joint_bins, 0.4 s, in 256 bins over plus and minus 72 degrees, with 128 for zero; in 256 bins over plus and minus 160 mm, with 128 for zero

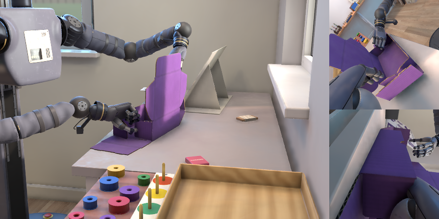R joints 23 26 -54 111 15 -30 -40, 518 36 34, 83 16 -53, -5 97 22, 0, tips 19 36 107, 19 50 108, 7 45 62, -10 43 56, -22 42 51. L joints 44 61 -24 90 102 -94 -72, 497 361 160, 14 0 -99, 0 100 0, 96, tips 15 12 123, 21 -105 124, 4 -105 125, -13 -106 121, -27 -102 103. Torso joints 634. Base. Camera 1200 -1144 436, -43 87 -24, 89 45 0

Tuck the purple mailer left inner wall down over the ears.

128 128 128 128 128 129 128 0 128 128 128 128 128 128 128 128 128 128 128 128 128 128 128 104 136 144 127 146 143 115 220 128 121 129 128 133 128 128 135 128 128 136 128 128 134 131 128 128 128 128
